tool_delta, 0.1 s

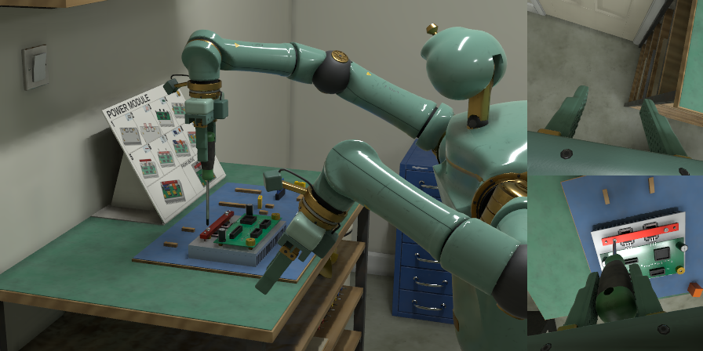R -115 475 1758, 1 100 0, 30 -1 96, 33. L 14 520 1220, -54 83 13, 24 1 97, 60. Camera 702, 0 29 96, 100 -1 0

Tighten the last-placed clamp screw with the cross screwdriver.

R499499499500501441487 L500500500
